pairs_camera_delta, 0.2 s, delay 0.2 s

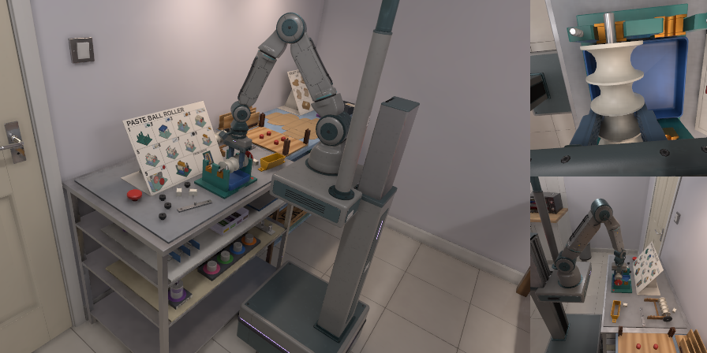R -122 -56 1513, -12 87 47, -80 -37 47, 41. Base. Camera 804, 12 -87 -48

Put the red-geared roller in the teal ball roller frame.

position x=-1 y=+8 z=+4 rotation rx=+0.0 ry=-0.1 rz=+0.0 grip=-40 | base forward=+0 left=+0 turn_left=+0.0
